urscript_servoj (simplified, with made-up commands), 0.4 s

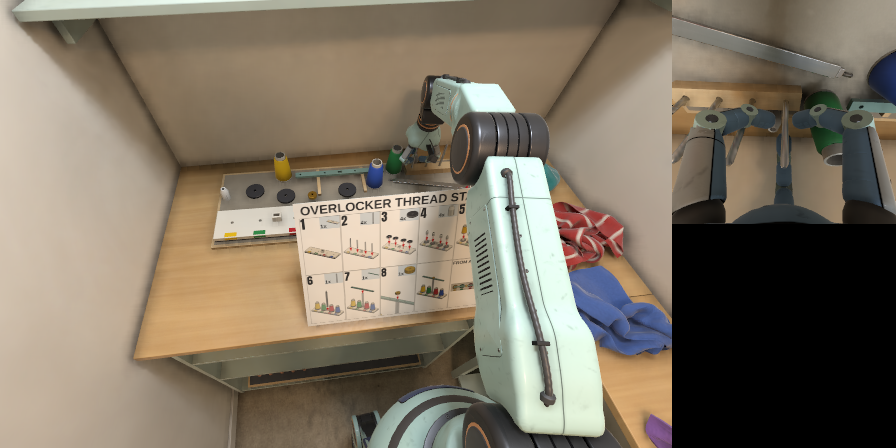R joints 10 63 47 2 54 -71, 719 -129 67, 20 -3 -98, 49 87 8, 22, tips 0 -19 133, 16 9 132, -16 9 132. Torso joints 315. Base. Camera 41 201 707, 58 -7 -81, -12 -99 0
servoj([0.1794, 1.0942, 0.8247, 0.0304, 0.9406, -1.2472])
rq_move(215)
set_thumb([0.000, -0.019, 0.133])
set_index([0.016, 0.009, 0.132])
set_middle([-0.016, 0.009, 0.132])
set_torso([0.315])
set_base([0.000, 0.000, 0.0000])

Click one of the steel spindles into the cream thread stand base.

servoj([0.1792, 1.1113, 0.8263, 0.0307, 0.9209, -1.2478])
set_index([0.017, 0.010, 0.133])
set_middle([-0.017, 0.010, 0.133])
